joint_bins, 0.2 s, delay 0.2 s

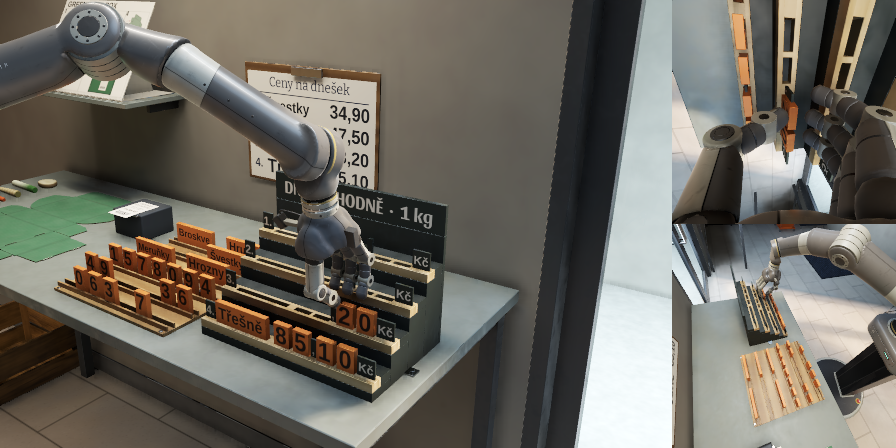R joints 24 65 -36 64 33 69 -101, 638 -462 995, 22 5 -97, 95 23 23, 20, tips 0 -7 173, 30 39 178, 0 36 178, -30 37 178. Torso joints 902. Camera -56 -1275 1517, 61 71 -34, 76 -65 0

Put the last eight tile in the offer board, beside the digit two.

110 113 125 162 139 111 126 33 128 128 128 128 128 128 128 128 128 128 128 128 128
